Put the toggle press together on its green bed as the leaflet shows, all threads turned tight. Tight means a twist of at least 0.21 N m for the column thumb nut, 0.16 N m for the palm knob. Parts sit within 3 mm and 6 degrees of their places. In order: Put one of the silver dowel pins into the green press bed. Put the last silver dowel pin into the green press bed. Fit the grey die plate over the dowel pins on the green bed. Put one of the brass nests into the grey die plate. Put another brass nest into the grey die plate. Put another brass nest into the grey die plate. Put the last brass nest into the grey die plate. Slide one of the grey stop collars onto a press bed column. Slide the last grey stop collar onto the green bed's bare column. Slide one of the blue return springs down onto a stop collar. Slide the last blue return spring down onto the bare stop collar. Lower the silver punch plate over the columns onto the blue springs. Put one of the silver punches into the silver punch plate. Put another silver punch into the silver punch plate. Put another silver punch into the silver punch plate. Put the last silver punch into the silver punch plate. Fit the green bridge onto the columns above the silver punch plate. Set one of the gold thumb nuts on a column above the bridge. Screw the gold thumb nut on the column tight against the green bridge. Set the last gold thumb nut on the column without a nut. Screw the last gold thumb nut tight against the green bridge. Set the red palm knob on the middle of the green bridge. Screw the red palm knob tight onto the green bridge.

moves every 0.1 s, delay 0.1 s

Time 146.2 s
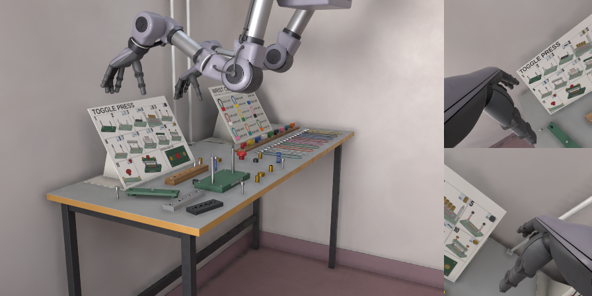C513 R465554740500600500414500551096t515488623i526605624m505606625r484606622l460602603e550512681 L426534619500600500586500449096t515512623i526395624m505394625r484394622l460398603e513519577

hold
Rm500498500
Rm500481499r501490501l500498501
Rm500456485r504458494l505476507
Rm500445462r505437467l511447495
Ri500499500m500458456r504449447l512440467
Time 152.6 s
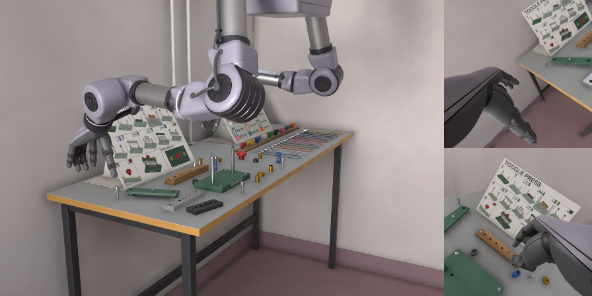C513 R488573668494598484406500534008t515531625i522563625m505544574r489540566l473538560e582525623 L424573534510599510570500429096t515512623i526395624m505394625r484394622l460398603e505520471

R487526509
R482535512
R481539513
R480542514
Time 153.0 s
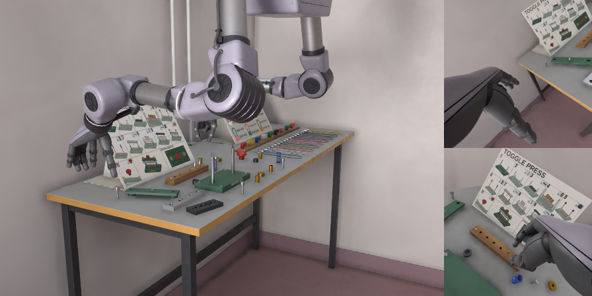C513 R483586672494598483406500534008t515531625i522563625m505544574r489540566l473538560e574527624 L424573534510599510570500429096t515512623i526395624m505394625r484394622l460398603e505520471

R482538512501501500500
R485531510
R490522507
R495511504
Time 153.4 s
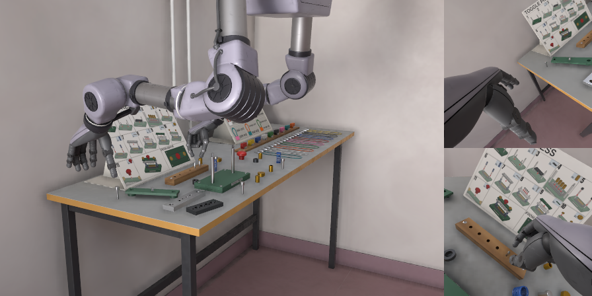C513 R476600677494598483406500535008t515531625i522563625m505544574r489540566l473538560e560528626 L424573534510599510570500429096t515512623i526395624m505394625r484394622l460398603e505520471

hold
R500500500
hold
R499502499
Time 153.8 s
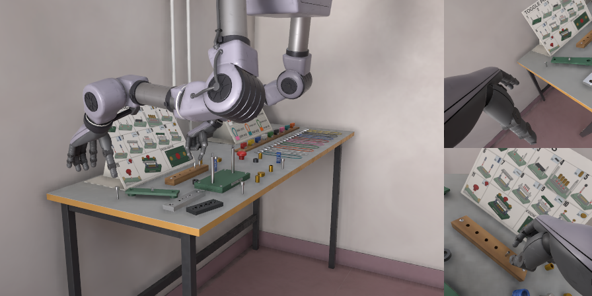C513 R475602678494599484406500535008t515531625i522563625m505544574r489540566l473538560e557528627 L424573534510599510570500429096t515512623i526395624m505394625r484394622l460398603e505520471

R499509497
R498513495
R498512496
R499509497
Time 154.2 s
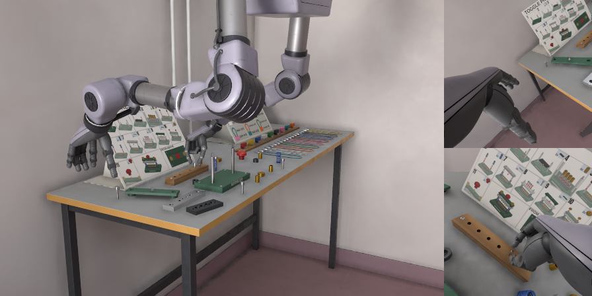C513 R474605677494599484406500535008t515531625i522563625m505544574r489540566l473538560e555528626 L424573534510599510570500429096t515512623i526395624m505394625r484394622l460398603e505520471

R500507499
R500504500
hold
hold
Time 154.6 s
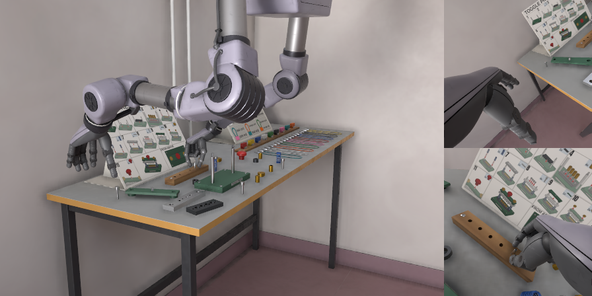C513 R474608676494599484406500535008t515531625i522563625m505544574r489540566l473538560e554528626 L424573534510599510570500429096t515512623i526395624m505394625r484394622l460398603e505520471

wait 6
Rt501505499i500497500
Rt500507499i499496500
Rt500506500i499496500
Rt500504500i500495500
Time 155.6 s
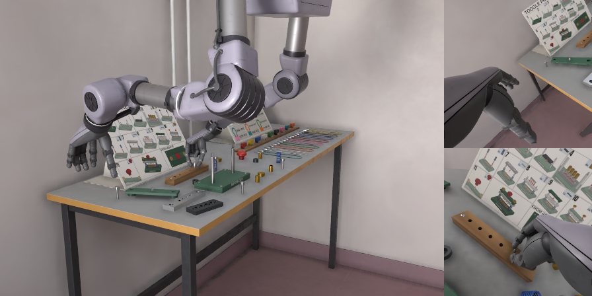C513 R474608676494599484406500535001t515536624i522560625m505544574r489540566l473538560e554528626 L424573534510599510570500429096t515512623i526395624m505394625r484394622l460398603e505520471

Rt500499500i500499500
Rt501504499i500495499m500500498r500500498l500500498
Rm500500497r500500497l500500497
Rm500500497r500500497
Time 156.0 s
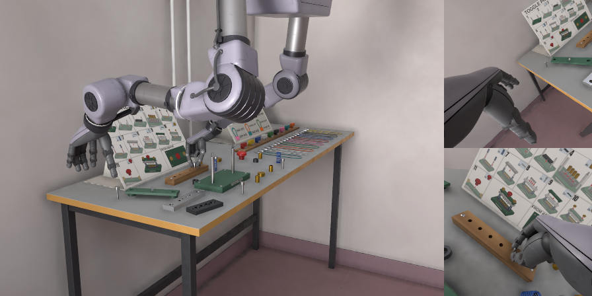C513 R474608676494599484406500535000t515538624i521556625m505544573r489540565l473538559e554528626 L424573534510599510570500429096t515512623i526395624m505394625r484394622l460398603e505520471

Ri500497499m500500497r500500497l500500498
Rt500504499m500500497r500501498l500501498
Rr500501498
Ri500497499
hold
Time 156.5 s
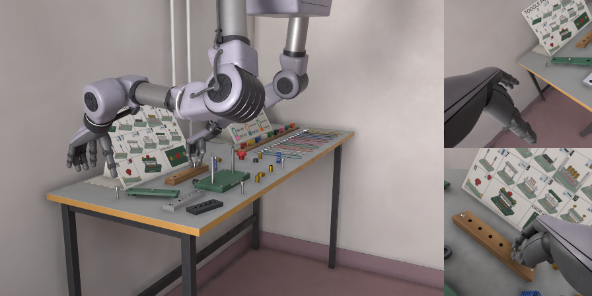C513 R474608676494599484406500535000t515539624i521555625m505544569r489541561l473538555e554528626 L424573534510599510570500429096t515512623i526395624m505394625r484394622l460398603e505520471

hold
hold
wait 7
R500495500
R500491500
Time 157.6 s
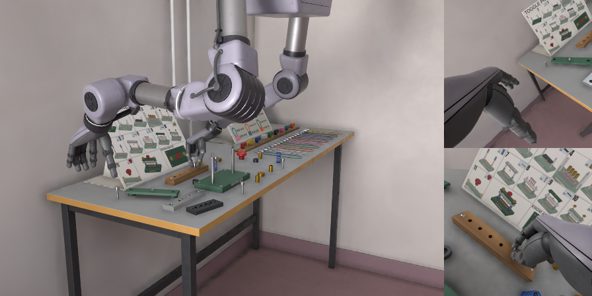C513 R474608676494599484406500535000t514539624i521555625m505544569r489541561l473538555e554528626 L424573534510599510570500429096t515512623i526395624m505394625r484394622l460398603e505520471

R500489500
R500489500
R500488500
R501488499
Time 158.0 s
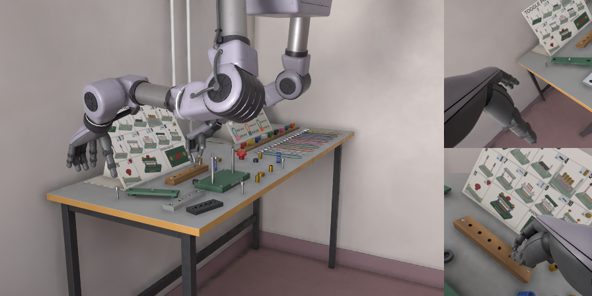C513 R474603676494599484406500535000t514539624i521555625m505544569r489541561l473538555e556529625 L424573534510599510570500429096t515512623i526395624m505394625r484394622l460398603e505520471

R506488489
R512489478
R519493465t502503499i500496499m500500499
R522497458
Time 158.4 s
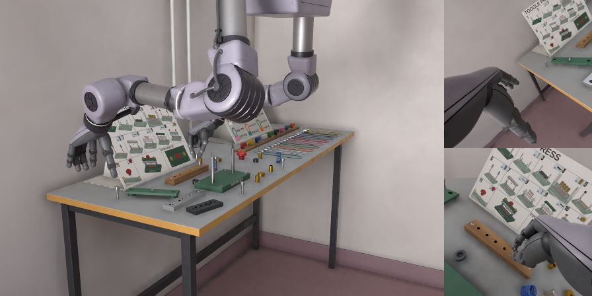C513 R478598670494599484406500535000t514539624i521555625m505544569r489541561l473538555e561529621 L424573534510599510570500429096t515512623i526395624m505394625r484394622l460398603e505520471

R525499453
R525500453
R524502454
R522505458
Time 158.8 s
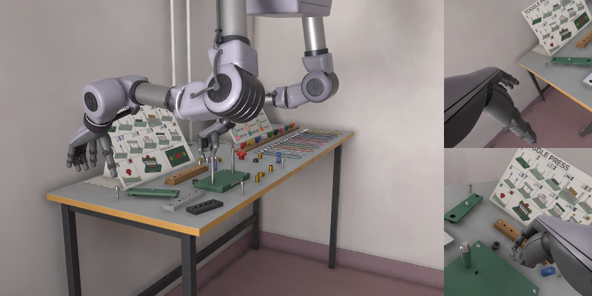C513 R488598650494599484406500535000t515538624i521555625m505544568r489541561l473538555e573529604 L424573534510599510570500429096t515512623i526395624m505394625r484394622l460398603e505520471

R518509466
R514511475
R507511488
R502510496
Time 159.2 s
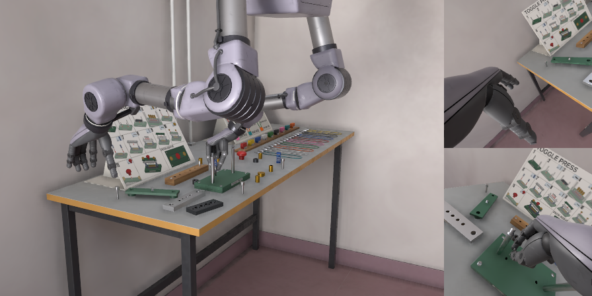C513 R495601637494599484406500535000t515538624i521555625m505544568r489541561l473538555e578526590 L424573534510599510570500429096t515512623i526395624m505394625r484394622l460398603e505520471

R499507500
R499504500
hold
hold
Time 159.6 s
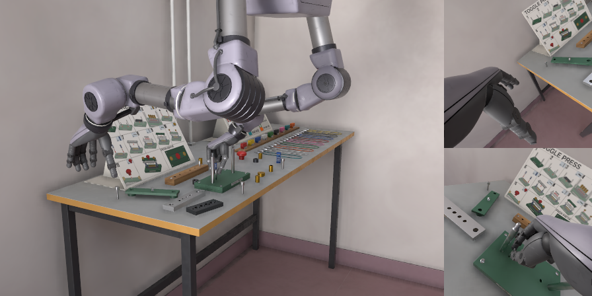C513 R495604637494599484406500535000t515538624i521555625m505544568r489541561l473538555e578526589 L424573534510599510570500429096t515512623i526395624m505394625r484394622l460398603e505520471

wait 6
R500501501
hold
R500501501
hold
hold
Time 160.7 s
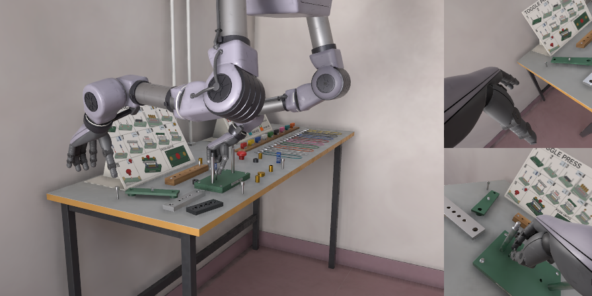C513 R495604637494599484406500535000t515538624i521555625m505544568r489541561l473538555e578526590 L424573534510599510570500429096t515512623i526395624m505394625r484394622l460398603e505520471

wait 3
R500501499
R500502500
R499503500
R499503501
R500503500
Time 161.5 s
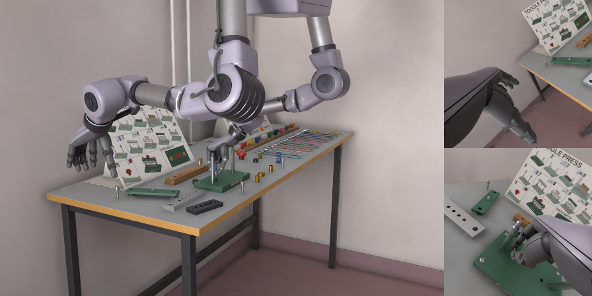C513 R495605637494599484406500535000t515538624i521555625m505544568r489541561l473538555e577526590 L424573534510599510570500429096t515512623i526395624m505394625r484394622l460398603e505520471

hold
hold
hold
R500503500
R500505500
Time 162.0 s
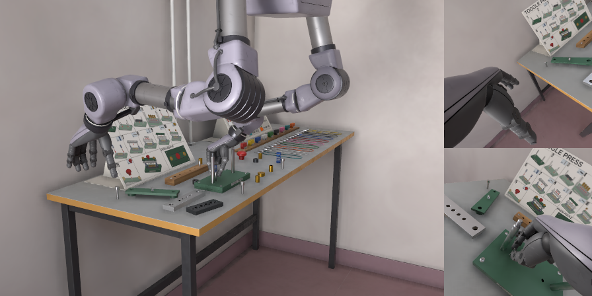C513 R495606637494599484406500535000t515538624i521555625m505544568r489541561l473538555e577526590 L424573534510599510570500429096t515512623i526395624m505394625r484394622l460398603e505520471

R500505500
R500503500
R500502500
hold
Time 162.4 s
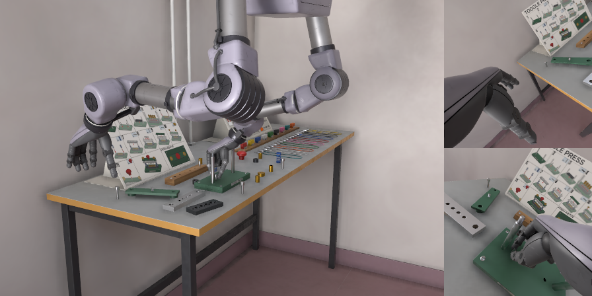C513 R495608637494599484406500535000t515538624i521555625m505544568r489541561l473538555e577526591 L424573534510599510570500429096t515512623i526395624m505394625r484394622l460398603e505520471

hold
hold
R500499500t500502499i500498499 L494506511t500497501i500503501m500503500r500504500l501502501
Rt499500500i500499500 L486512524500499500500t500494501i499507501m500507500r501507500l501505503
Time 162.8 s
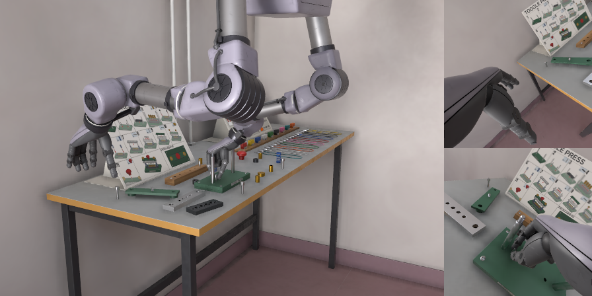C513 R495608637494599484406500535000t515538624i521555625m505544568r489541561l473538555e577526591 L424573534510599510570500429096t515512623i526395624m505394625r484394622l460398603e505520471

R500498502t500499500i500501500 L480517536501498500500t500490501i499509501m500510500r501510500l502507503
Ri500501500 L478520540500498500500t500489500i499510500m500511500r501510500l501506503
R500497499t501499500i500502500 L477522542500498499500t500489500i499510500m500511500r501510500l501506503
R500494500t500499500 L476522544t500490500i499510500m500511500r501510500l501506503
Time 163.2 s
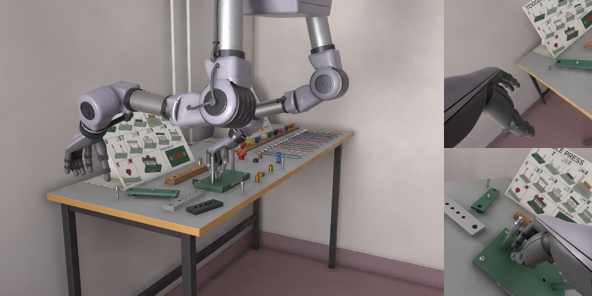C513 R495607637494599484406500535000t514537624i521556626m505544568r489541561l473538555e577526591 L418579545510599511572500430086t515504624i525403626m505402625r485402622l462404606e501528492

R500491500t500495500i500505500 L476521543501498500500t500489500i499510500m500511500r501511500l502507502
R500489501t500494500i500505500m500500503r500500503l500499502 L478520541t500489500i499510500m500511500r501511500l502509501
R501483505m500500505r500499504l500499503 L482518534500498501500t500489500i499511500m500511500r501511500l502509500
R502477513500499500500i500502500m500500505r500499504l500499503 L486513525t500490500i499511500m500511500r501511500l502508499
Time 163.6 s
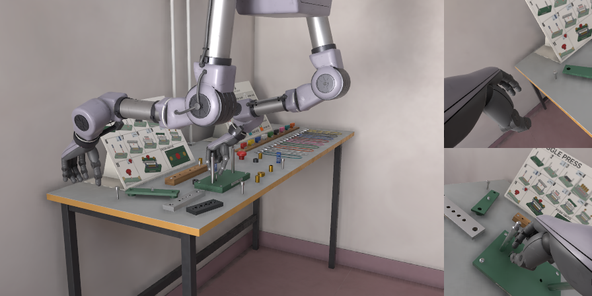C513 R495604637494599484406500535004t515533624i522560625m505544568r489541561l473538555e578526590 L407590566512599512573500432056t515489624i524418626m505418625r486418622l464415610e492530514

R504472521501497500500i500501500l500500502 L492507513500499500500t500490500i499511500m500511500r501511500l502508499
R504468528501497500500m500500502r500500501 L497502505t500491500i499511500m500511500r501511500l502509500
R505466531501497499500r500500501l500500501 Lt500491500i499506500m500505500r500505500l502510500
R505465532500497499500 Lt500497500i500505500m500505500r500505500l501505500
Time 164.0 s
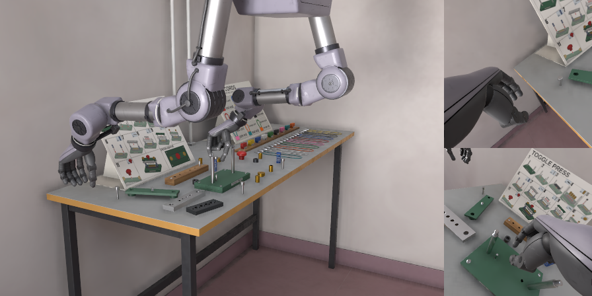C513 R496594644494599485405500533007t515531624i522562625m505543573r489540565l473538559e583526597 L403593573512599512574500433033t515478624i523430626m505430625r487430622l466425609e487529521

R504466532500497500500 Lt500497500l501505500
R504468531501497500500 Li500503499m500501499l501504500
R504475525501498500500 Lt500491498i500506498m500502499
R503481518500498500500 Lt500498500i500500499m500501500
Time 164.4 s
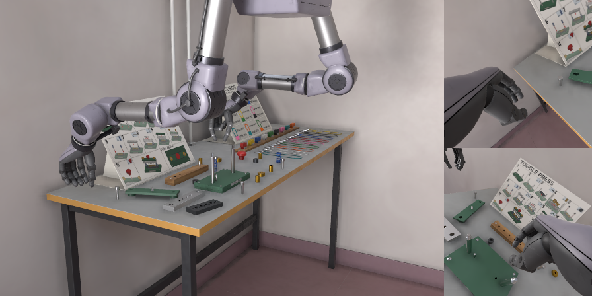C513 R498580657496599486404500529007t515531624i522562626m505543574r489540566l473537559e591523615 L403593573511599512574500433021t515472624i522436626m505436625r488436622l468433609e488529521

R502489510500499500500 Lt500497499i500501500m500501500
Lt501493498i500503499m500502499
L500500499t500501501i500498501m500500501
Lm500499501
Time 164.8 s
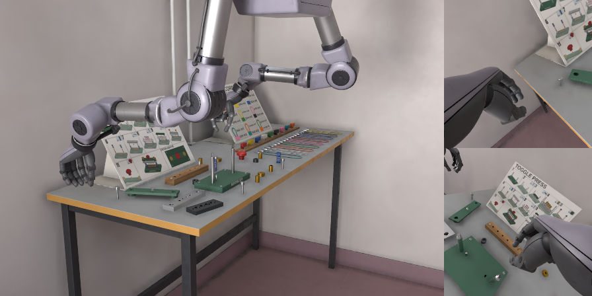C513 R499573664496599487404500527007t515531624i522562626m505543574r489540566l473537559e594520624 L403593573511599512574500433015t515468624i522438625m505437625r488436622l468435609e488529521

R500500501
Li500499500
Lt500502500i500498501m500500499
Lt499511502i501488503m500507494r500505497l500501500
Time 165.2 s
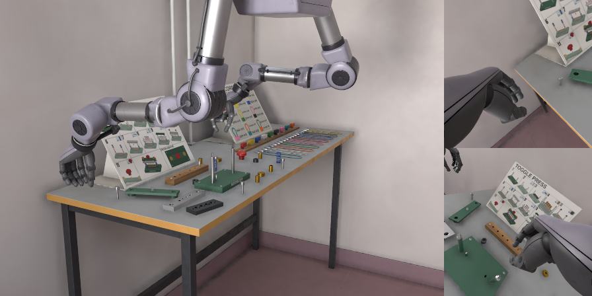C513 R499573664496599487404500527007t515531624i522562626m505543574r489540566l473537559e594520624 L403593573511599512574500433018t515469625i522436625m505437626r488436622l468435609e488529521

Lt499525502i502474503m500519476r501518484l503513494
Lt500533500i503468500m500518462r502526463l505525479
Lt501532496i503472496m500509461r501517457l505526460
Lt501521496m500503477r500505463l502513459
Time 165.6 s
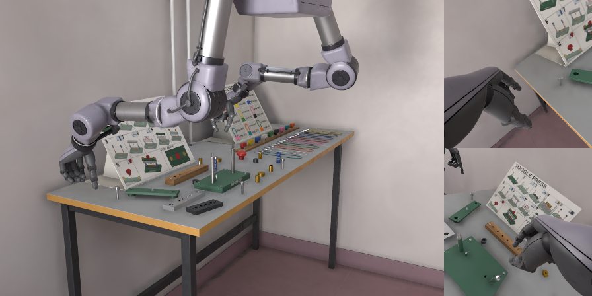C513 R499573664496599487404500527007t515531624i522562626m505543574r489540566l473537559e594520624 L403593573511599512574500433043t514492627i524411629m505455601r489455604l471450602e488529521

Lm500502491r500500483
Lm500501494r500501494
Lr500499497l500499497
Lm500499497 B500498500
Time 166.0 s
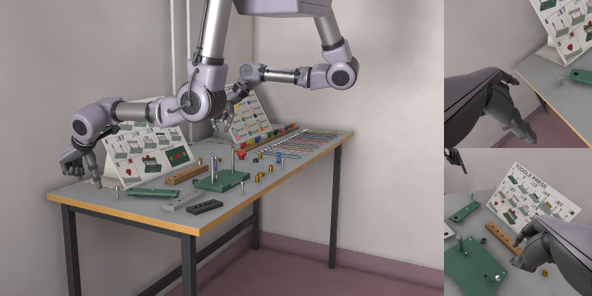C513 R499573664496599487404500527007t515531624i522562626m505543574r489540566l473537559e594520624 L403593573511599512574500433071t515512623i526396625m505457576r489462569l473463561e488529521

B499492500
B497484500
B494475500
B493467500
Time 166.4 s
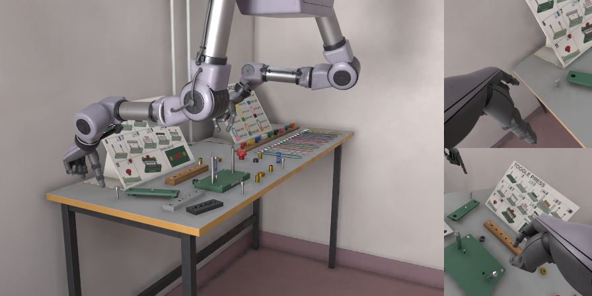C513 R502573667496599487404500527007t515531624i522562626m505543574r489540566l473537559e596520626 L406593576511599512574500433071t515513623i526396625m505457574r489460566l473462560e490529523

B492459501
B490453501
B489447500
B488441500
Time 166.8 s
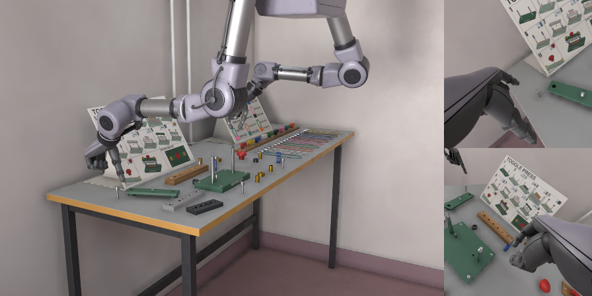C513 R514573681496599487404500526007t515531624i522562626m505543574r489540566l473537559e607520639 L418593590511599512574500433071t515513623i526396625m505457574r489460566l473462560e501529536

B487437501
B486433501
B485431500
B485429500
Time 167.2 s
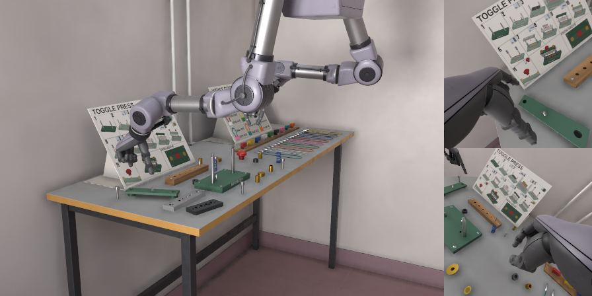C513 R533573701496599486404500526007t515531624i522562626m505543574r489540566l473537559e625520659 L437593610511599512575500433071t515513623i526396625m505457574r489460566l473462560e519529555

B486431501
B486432501
B486433500
B486435500
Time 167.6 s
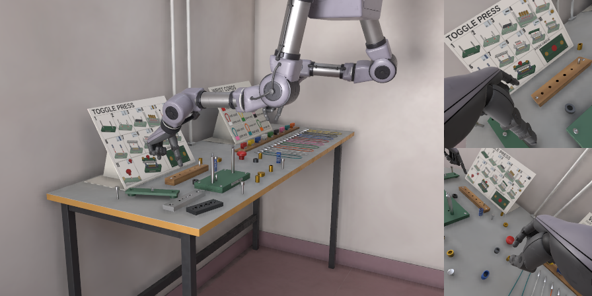C513 R553573724496599486403500526007t515531624i522562626m505543574r489540566l473537559e646520681 L457593632511599512575500433071t515513623i526396625m505457574r489460566l473462560e540529578

B488440501
B489445501
B490450500
B491457500
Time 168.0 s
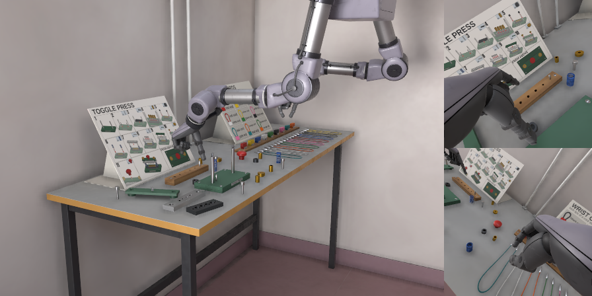C513 R570573743496599487403500526007t515531624i522562626m505543574r489540566l473537559e663520702 L474593652511599512575500434071t515513623i526396625m505457574r489460566l473462560e557529598

B492464500
B494472500
B496480500
B498489500
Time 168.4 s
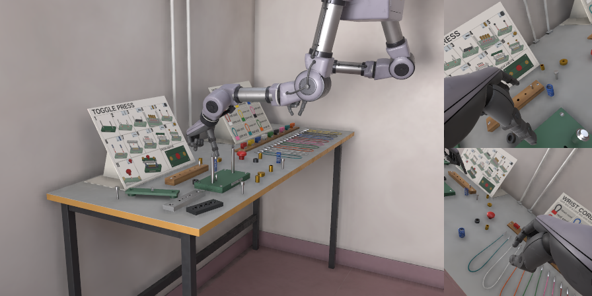C513 R580573755496599487403500526007t515531624i522562626m505543574r489540566l473537559e674520714 L484593663511599512575500434071t515513623i526396625m505457574r489460566l473462560e568529610

hold
hold
hold
R500500500
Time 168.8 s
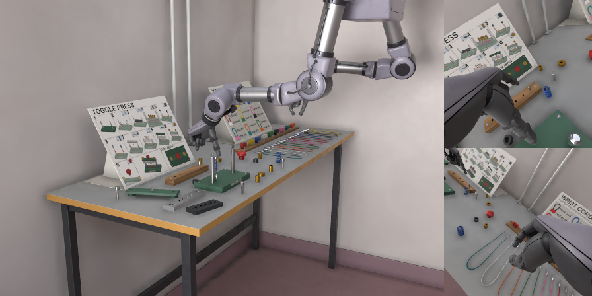C513 R581573755496599486403500526007t515531624i522562626m505543574r489540566l473537559e676520716 L485593664511599512575500434071t515513623i526396625m505457574r489460566l473462560e570529612

hold
hold
L495505509t500499500i500501500
L489510519t500496501i500504501
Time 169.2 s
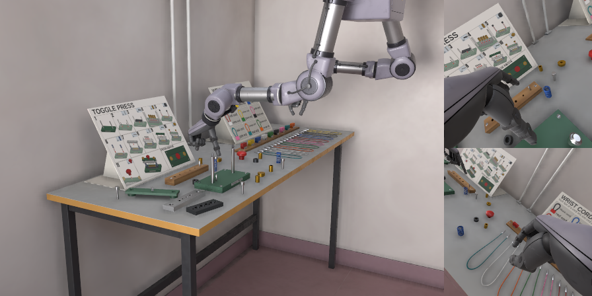C513 R581573755496599487403500526007t515531624i522562626m505543574r489540566l473537559e676520716 L485593664511599512575500434071t515512623i526396625m505457574r489460566l473462560e570529612

L484514528500499500500t500492502i499507501
L483515529t500490501i500507500
L485514526501499500500t500489501i500505499
L487511521t500489500
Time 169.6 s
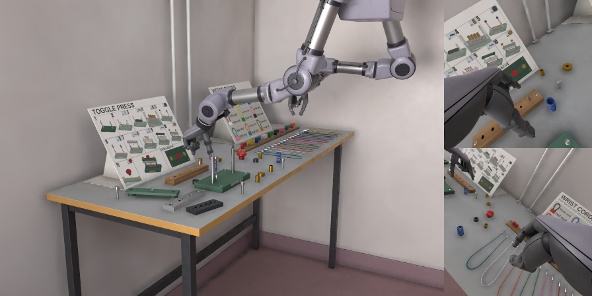C513 R581573756496599487403500526007t515531624i522562626m505543574r489540566l473537559e676520716 L479600675512599513575499434056t515503625i525407627m505457574r489460566l473462560e562526622

L493506512500499500500t500490500i500504499
Lt499490499i499507499
Lt500490500i499510500
Lt500490500i499510500
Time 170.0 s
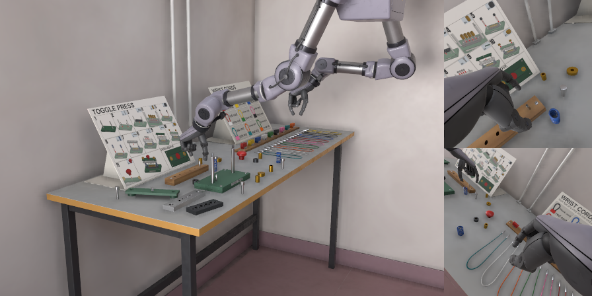C513 R581573755496599487403500526007t515531624i522562626m505543574r489540566l473537559e676520716 L476602680512598513576500435040t515490624i524414626m505457574r489460566l473462560e556522627

Lt500490500i499511500
Lt500492500i499511500
Lt500493500i499511500
Lt500492500i499511500
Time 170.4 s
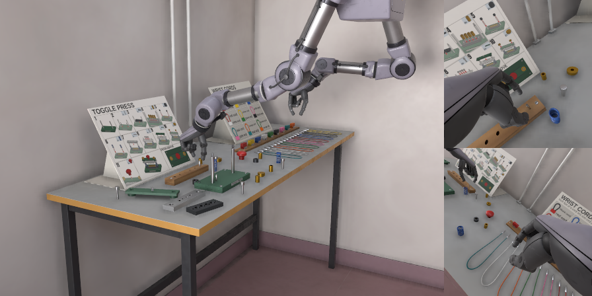C513 R581573755496599487403500526007t515531624i522562626m505543574r489540566l473537559e676520716 L476602680512598513576500435022t515479624i523427626m505457574r489460566l473462560e556522627

Lt500491500i500506500
Lt500496500i500505500
Lt500496500
L500501500t500496499i499507499m500500499r500500499l500500499
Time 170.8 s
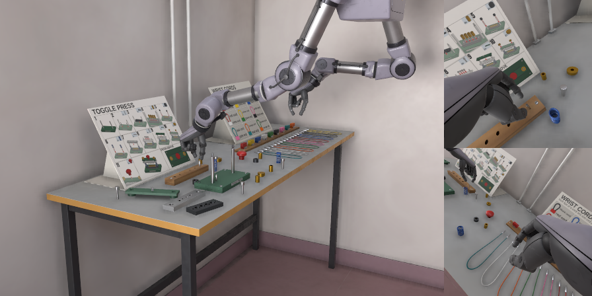C513 R581573755496599487403500526007t515531624i522562626m505543574r489540566l473537559e676520716 L476602680512598513576500435010t515472625i522436626m505457574r489460566l473462560e556522627

L500502501t500499500i500501500m500499500r500500499
L500502501r500501500
L501502501t500501500r500500501
Li500499500
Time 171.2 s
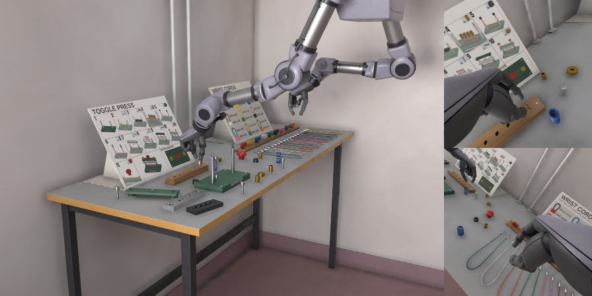C513 R581573756496599487403500526007t515531624i522562626m505543574r489540566l473537559e676520716 L476602680512598513576500435008t515470624i522438626m505456574r489460566l473462559e555522627

L501501501m500501500l500500501
L501501501
L501503501
L501507501
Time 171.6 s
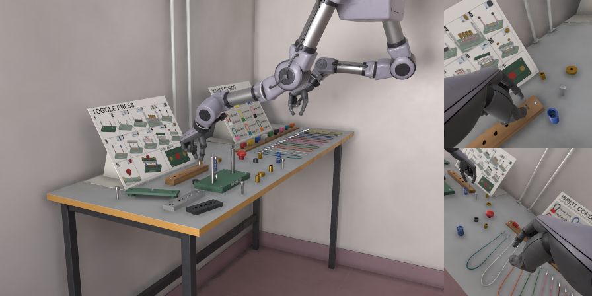C513 R581573755496599487403500526007t515531624i522562626m505543574r489540566l473537559e676520716 L477603680512598513576500435008t515470624i522438626m505457574r489460567l473462560e556522628

L501509501
L501510501
L501509501
L501506501
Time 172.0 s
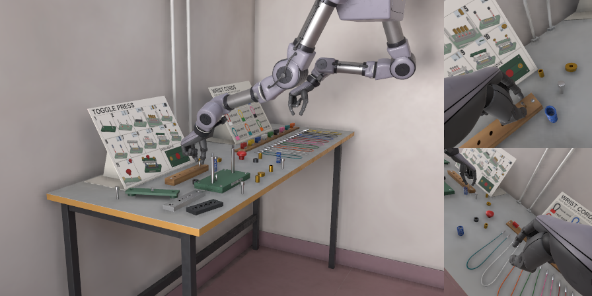C513 R581573755496599487403500526007t515531624i522562626m505543574r489540566l473537559e676520716 L477607681512598513576500435008t515470624i522438626m505457574r489460567l473462560e554521629

hold
hold
L500501500
hold
hold
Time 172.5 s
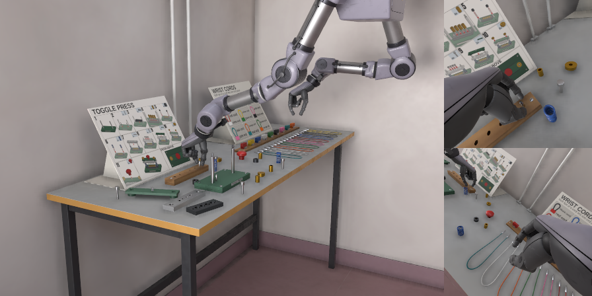C513 R581573755496599487403500526007t515531624i522562626m505543574r489540566l473537559e676520716 L477608681512598513576500435008t515470624i522438626m505457574r489460567l473462560e553521629

hold
Lt500498500i500504500
Lt500496500i500506500
Lt500496500
Lt500496500i500505499
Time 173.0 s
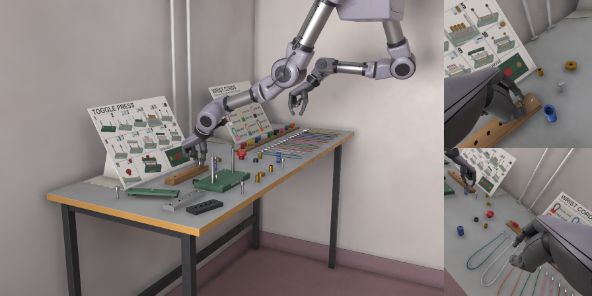C513 R581573755496599487403500526007t515531624i522562626m505543574r489540566l473537559e676520716 L477608681512598513576500435003t515467624i521442626m505457574r489460567l473462560e553521629

Lt500496500i500503500
Lt500496500
Lt500498499i500503499r500500499l500500499
Lt500497499i499505498m500500497r500500497l500500498
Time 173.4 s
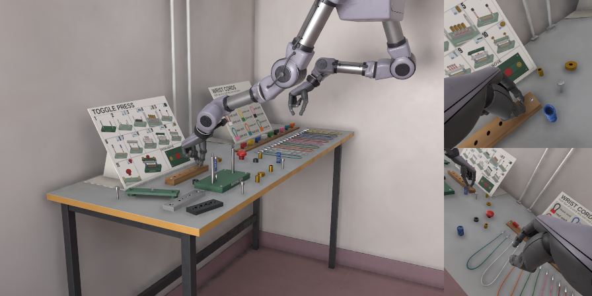C513 R581573755496599487403500526007t515531624i522562626m505543574r489540566l473537559e676520716 L477608681512598513576500435000t515463624i521445626m505457574r489460567l473462560e553521629

Lt500496499l500500497
Lm500500497r500500497
Lt501496499m500500497r500500497l500500498
Ll500499498
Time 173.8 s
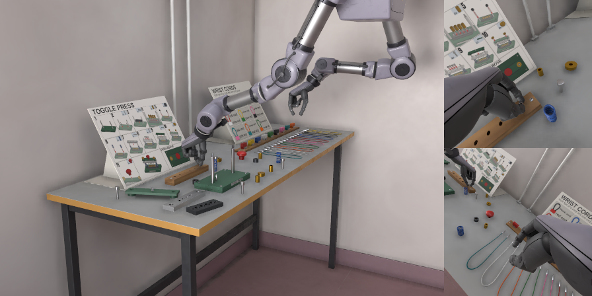C513 R581573755496599487403500526007t515531624i522562626m505543574r489540566l473537559e676520716 L477608681512598513576500435000t514463624i521446625m505457571r489460563l473462557e553521629

Lm500499498r500499498
hold
hold
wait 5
L500495500
